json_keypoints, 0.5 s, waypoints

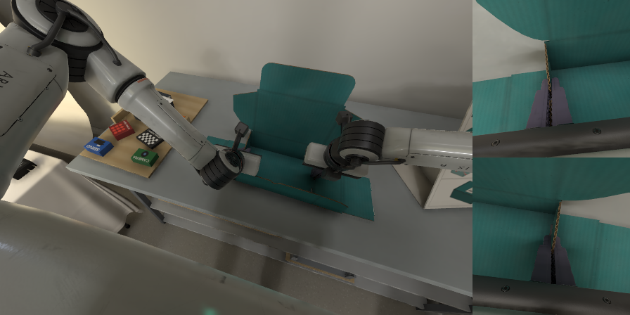R 503 -124 21, 38 -1 -93, -4 -100 0, 3. L 518 105 28, 77 -3 -64, -3 -100 1, 4. Base. Head 17 52. Camera 138 23 488, 59 18 -79, 29 -96 0
{"right": {"points": [457.9, -122.7, 132.1, 503.5, -113.1, 20.9, 502.7, -135.6, 20.9]}, "left": {"points": [425.9, 108.1, 105.3, 517.4, 92.8, 28.3, 518.2, 116.5, 28.2]}, "base": [0.0, 0.0, 0.000], "head": [0.298, 0.908]}

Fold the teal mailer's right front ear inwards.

{"right": {"points": [458.0, -124.1, 117.6, 500.8, -114.8, 5.4, 500.3, -134.9, 5.4]}, "left": {"points": [431.5, 106.0, 92.1, 521.9, 92.8, 13.4, 522.2, 116.6, 13.4]}, "head": [0.296, 0.907]}
